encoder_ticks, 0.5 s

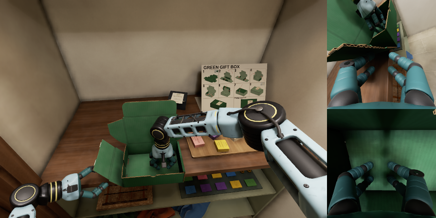R joints 87 19 -117 75 95 -63 -28, 514 -100 836, 0 -1 -100, 12 99 -1, 28, tips 18 -24 130, 19 20 129, -19 21 129, -19 -26 130. L joints 4 4 14 93 69 -87 -31, 479 146 870, 31 -86 -40, -81 -2 -58, 29, tips 19 23 131, 19 -22 131, -19 -23 131, -19 23 132. Torso joints 730. Base. Head -13 38. Camera 133 -18 1443, 77 -17 -61, -22 -98 0
3043,2267,717,2899,3128,1330,1731,28,18,-24,130,19,20,129,-19,21,129,-19,-26,130,2091,2096,2204,3101,2831,1054,1701,29,19,23,131,19,-22,131,-19,-23,131,-19,23,132,730,0,0,2048,1904,2477

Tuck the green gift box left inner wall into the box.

3026,2264,715,2885,3128,1344,1724,37,18,-27,131,19,27,131,-19,27,131,-19,-27,131,2203,2154,2097,3049,2836,1011,1435,32,19,23,131,19,-25,131,-19,-23,131,-19,23,132,729,0,0,2048,1905,2478
